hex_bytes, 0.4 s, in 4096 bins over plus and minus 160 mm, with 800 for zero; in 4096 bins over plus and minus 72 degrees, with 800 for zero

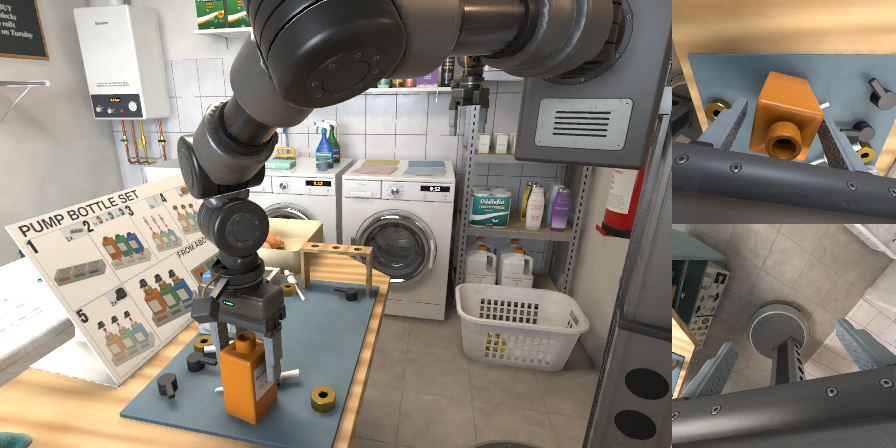R 393 121 1226, 1 100 0, 86 0 51, 110. L -131 365 478, 1 100 0, -90 1 45, 78. Base. Camera 453, 0 32 95, 100 1 0

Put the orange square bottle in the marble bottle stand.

8008008008008008000007FB8038047FE7F67FE9AC800800800
